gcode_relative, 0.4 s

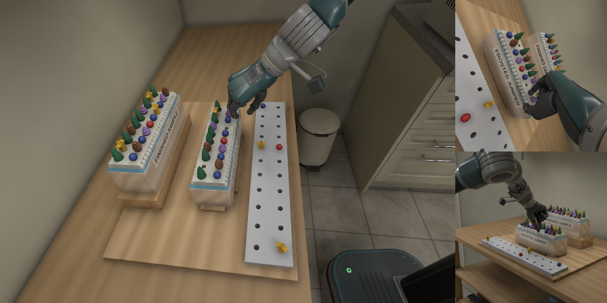R 541 -310 143, 15 -30 -94, 93 37 3, 10, tips 15 29 124, 15 65 125, 6 43 73, -10 39 64, -21 39 59. Camera 549 146 518, 7 -66 -75, -100 1 -10

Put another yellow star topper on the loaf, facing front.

G91 G1 X-27.9 Y15.2 Z-24.6 A-0.6 B0.2 C17.1 S11.0
M100 (ring) 0.1 0.9 1.6
